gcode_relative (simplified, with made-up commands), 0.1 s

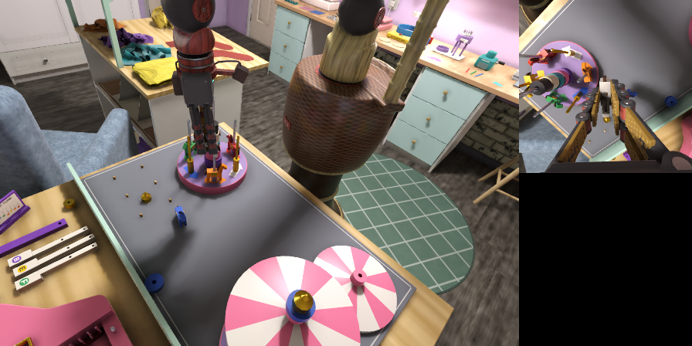R 561 287 216, -9 2 -100, 21 98 0, 17. Camera 638 780 618, -29 -66 -70, -95 29 12

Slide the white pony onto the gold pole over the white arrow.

G91 G1 X-8.6 Y-7.6 Z-0.3 A-0.1 B0.1 C-9.7 S11.0
